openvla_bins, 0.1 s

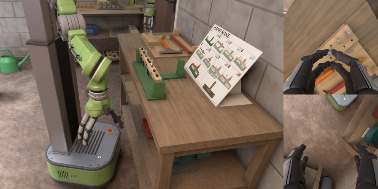R -144 131 811, -4 84 54, 76 -32 56, 126, tips 18 -74 147, 18 74 147, -18 74 147, -18 -74 147. L 58 -502 1713, -4 84 54, 54 -44 72, 2, tips 19 8 147, 18 -11 147, -18 -7 146, -18 5 146. Base. Camera 1399, 4 -84 -54

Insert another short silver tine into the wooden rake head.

128 128 128 128 128 128 255 128 128 128 128 128 128 128 128 128 128 128 128 129 121 117 128 128 128 0 128 128 128 128 128 128 128 128 128 128 128 128 128 128 128
